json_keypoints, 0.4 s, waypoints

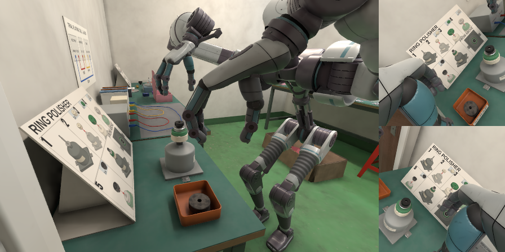R 639 -119 257, 0 0 -100, 100 7 0, 100, tips 21 -3 153, 34 118 154, 9 118 154. L 730 237 232, 1 -1 -100, -79 62 -1, 64, tips 21 -16 153, 30 -100 155, 6 -100 155. Camera 956 474 373, -49 -79 -37, -85 53 1
{"right": {"points": [639.3, -118.7, 376.9, 579.0, -123.2, 257.1, 698.8, -115.3, 256.7], "thumb": [20.9, -2.7, 152.9], "index": [33.7, 117.6, 154.4], "middle": [9.0, 117.9, 154.5]}, "left": {"points": [728.9, 237.7, 352.2, 697.1, 262.9, 231.8, 762.8, 211.2, 232.6], "thumb": [21.4, -15.8, 153.4], "index": [30.3, -99.5, 155.0], "middle": [5.5, -100.1, 154.8]}}

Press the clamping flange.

{"done": true}
